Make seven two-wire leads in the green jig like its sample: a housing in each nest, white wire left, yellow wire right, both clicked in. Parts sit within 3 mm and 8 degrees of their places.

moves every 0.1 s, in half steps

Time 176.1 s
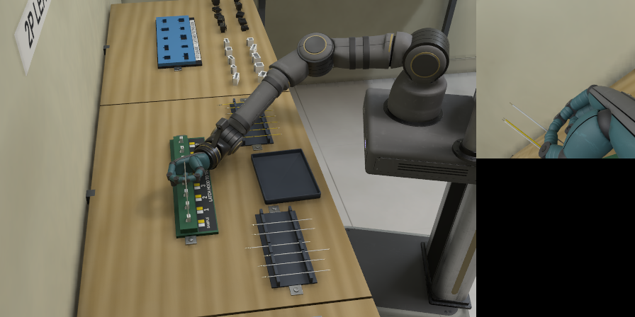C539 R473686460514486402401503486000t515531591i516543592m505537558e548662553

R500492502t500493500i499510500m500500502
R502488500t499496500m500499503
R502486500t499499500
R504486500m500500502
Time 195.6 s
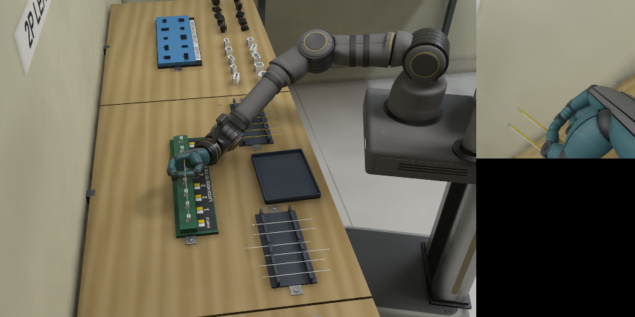C539 R473684461514486402401503485000t515534591i516543592m505537556e548660555

R500504500t501509495i502491494
R500508500t501511494i502490493m500500498
R500512500m500501498
R502514502
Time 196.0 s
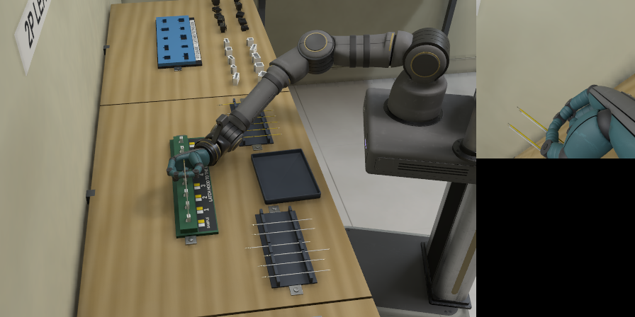C539 R473685461514486402401503486000t515534591i516543592m505537553e548661554

R502514502
hold
R500506500
hold
hold
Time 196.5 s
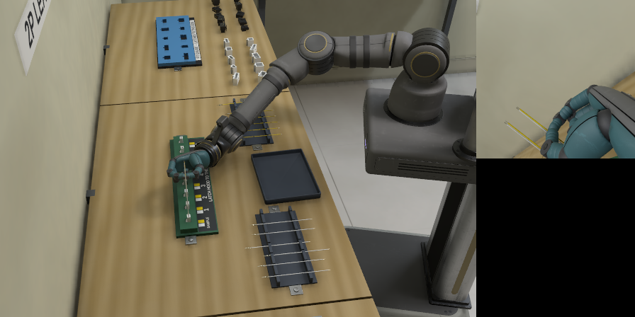C539 R473685461514486402401503486000t515534591i516543592m505538553e548661554

hold
R500504500t501508495i501492495
R500500502t500503498i500497498
Rt500499500i500501500
R502500504t500498500
R511498515502498500500t500498500i500502500
R528496526506494500500t500496500i500506500m500500502
